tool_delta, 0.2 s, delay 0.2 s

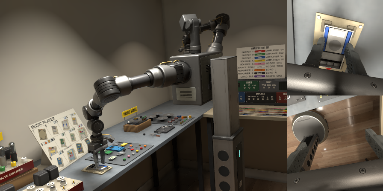R 340 187 2249, 0 100 0, 55 0 84, 110. L -286 588 1480, 0 100 0, -52 0 -85, 39. Base. Camera 623, -2 16 99, 100 9 0

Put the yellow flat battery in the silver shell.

R500500500 L483440483500500536491 B500500500
